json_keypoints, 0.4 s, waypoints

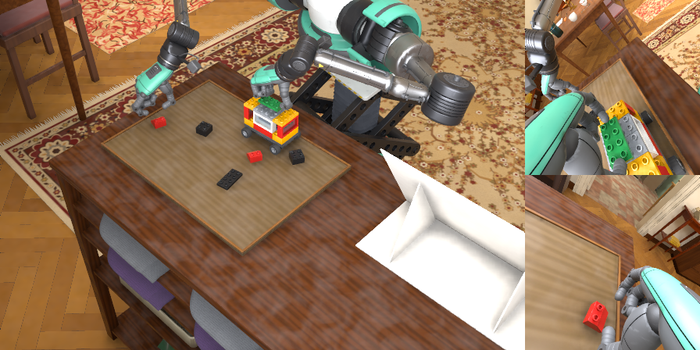R 631 -65 865, 1 0 -100, 100 -9 1, 23, tips 16 20 107, 16 74 108, 6 43 74, -10 40 66, -21 39 60. L 415 159 945, 2 1 -100, -23 97 0, 36, tips 15 -12 111, 15 -82 112, 7 -45 63, -10 -43 56, -22 -42 51. Base. Camera 1164 1217 1969, -40 -59 -70, -82 57 -1
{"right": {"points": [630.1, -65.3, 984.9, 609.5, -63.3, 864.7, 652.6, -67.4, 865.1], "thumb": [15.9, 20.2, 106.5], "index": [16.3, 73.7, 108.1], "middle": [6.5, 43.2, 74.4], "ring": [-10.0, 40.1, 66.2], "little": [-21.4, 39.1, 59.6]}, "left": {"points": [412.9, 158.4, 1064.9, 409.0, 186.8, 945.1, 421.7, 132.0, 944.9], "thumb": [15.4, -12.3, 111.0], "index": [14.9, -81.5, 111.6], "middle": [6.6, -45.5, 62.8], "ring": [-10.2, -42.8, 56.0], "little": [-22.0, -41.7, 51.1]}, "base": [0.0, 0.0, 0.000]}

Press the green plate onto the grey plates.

{"right": {"points": [630.2, -65.4, 984.9, 609.4, -63.4, 864.7, 652.8, -67.5, 865.1], "thumb": [16.0, 20.1, 106.5], "index": [16.1, 73.8, 108.1], "middle": [6.5, 43.2, 74.5], "ring": [-10.0, 40.1, 66.3], "little": [-21.1, 39.0, 60.2]}, "left": {"points": [417.8, 157.9, 1062.4, 411.2, 177.7, 942.5, 420.3, 138.3, 942.3], "thumb": [15.4, -24.3, 109.0], "index": [16.2, -69.6, 108.7], "middle": [6.6, -45.5, 62.7], "ring": [-10.3, -43.0, 55.7], "little": [-21.4, -41.8, 51.7]}, "base": [0.7, 0.1, -0.001]}
